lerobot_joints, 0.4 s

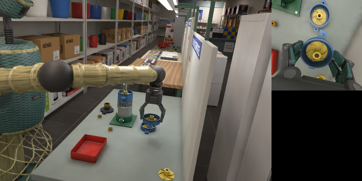R joints 105 11 76 75 107 84 -37, 830 121 878, -1 0 -100, 99 14 -1, 89. Torso joints 477. Base. Camera 1058 -873 1359, -30 90 -32, 94 33 7
{"j1.pos": 105.0, "j2.pos": 10.7, "j3.pos": 76.4, "j4.pos": 74.9, "j5.pos": 107.3, "j6.pos": 83.9, "j7.pos": -36.8, "grip.pos": 80, "t1.pos": 477.2, "forward.pos": 0.0, "left.pos": 0.0, "turn_left.pos": 0.0}

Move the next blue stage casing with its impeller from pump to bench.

{"j1.pos": 99.9, "j2.pos": 10.9, "j3.pos": 73.5, "j4.pos": 72.6, "j5.pos": 103.8, "j6.pos": 79.2, "j7.pos": -39.3, "grip.pos": 67, "t1.pos": 477.3, "forward.pos": 0.0, "left.pos": 0.0, "turn_left.pos": 0.0}
